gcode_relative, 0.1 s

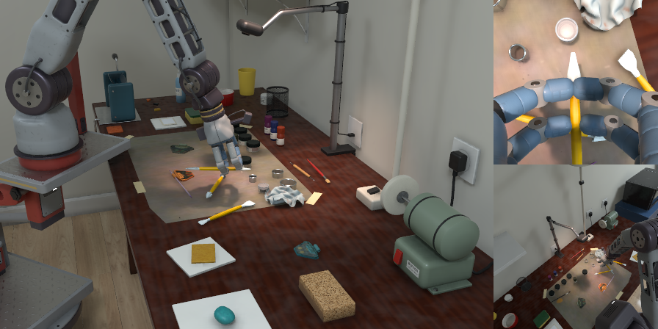R 771 157 65, 29 13 -95, 47 -88 2, 0, tips 18 -8 130, 18 5 130, -18 10 131, -18 -11 131. Base. Camera 1383 -991 648, -41 82 -40, 89 45 0

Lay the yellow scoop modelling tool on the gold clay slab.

G91 G1 X2.6 Y-6.5 Z7.2 A0.5 B0.1 C-0.5 S0.0
